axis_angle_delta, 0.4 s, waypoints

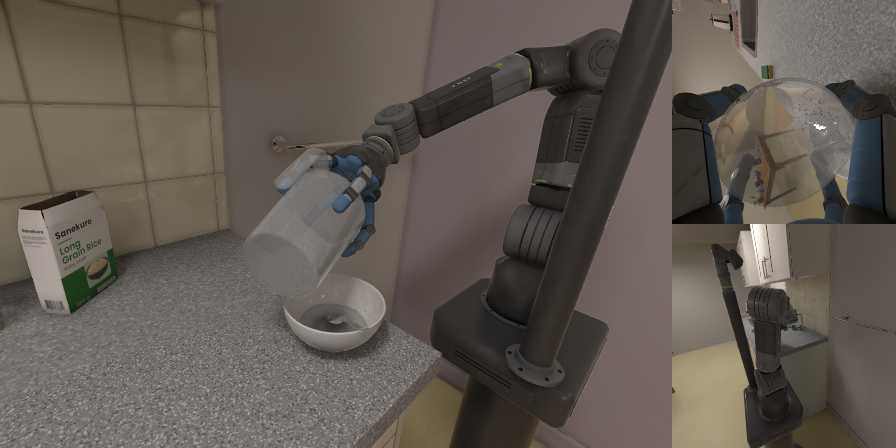R 198 444 1090, -17 87 -46, -56 -47 -68, 108, tips 0 -62 147, 64 1 147, 0 61 147, -68 0 147. Camera -141 730 1253, 68 -64 -36, -67 -74 6

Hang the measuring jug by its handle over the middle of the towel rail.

position: 10.0 -11.5 4.5; rotation: -0.63 -0.20 -0.75 24.3; gripper: 9.3; thumb: 0.0 2.2 -0.2; index: -3.3 0.0 -0.3; middle: 0.0 -3.4 -0.5; ring: 3.5 -0.1 -0.3
